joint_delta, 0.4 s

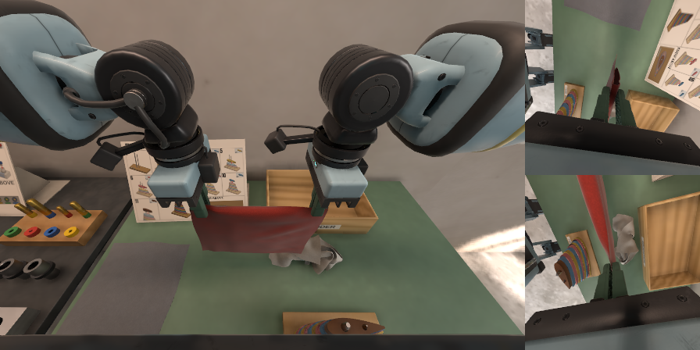R joints 128 33 -87 120 111 -94 -2, 356 -101 320, -1 0 -100, 100 1 -1, 2. L joints 138 34 -96 122 -65 86 -4, 355 112 324, 0 0 -100, 100 1 0, 12. Torso joints 464. Base. Head 0 43. Camera 159 1 587, 73 0 -68, 0 -100 0

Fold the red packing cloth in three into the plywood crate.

R500501500501500500500501 L500499500500500500500497 B512435500 E500499
